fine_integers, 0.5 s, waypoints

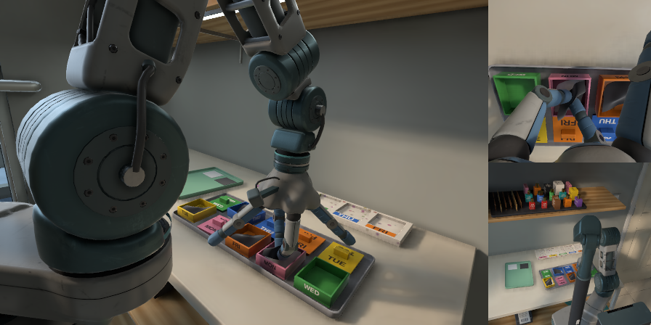R 450 -136 814, 0 0 -100, 65 76 0, 0, tips 0 -9 157, 128 0 134, 0 10 157, -128 0 134. Base. Camera 94 -367 1102, 69 66 -28, 70 -71 5
45031,-13612,81395,-10974,-29436,-41,23,0,-878,15687,12806,0,13406,0,1046,15744,-12835,0,13376,0,0,0

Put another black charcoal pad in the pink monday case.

45023,-13627,80817,-10910,-29466,14,121,0,-1367,15659,12782,0,13333,0,1246,15677,-12865,0,13350,-2,0,2
